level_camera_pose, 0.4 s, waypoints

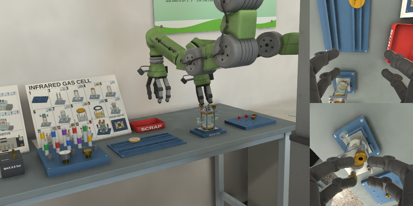R 209 335 1453, 14 99 0, 0 0 100, 17, tips 18 -17 130, 18 17 131, -18 16 130, -18 -16 130. L 0 288 1420, 0 100 0, -45 0 89, 74, tips 19 45 146, 18 -45 147, -18 -45 146, -18 45 146. Base. Camera 467, -1 21 98, 100 5 0
R552584613514599500500500600017t500500500i500500500m500500500r500500500 L500572605500600500455500589074t500500500i500500500m500500500r500500500 B500500500

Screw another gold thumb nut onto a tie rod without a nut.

R553584613514599500501500600007t500505500i500495500m500495500r500505500 Lr500501500
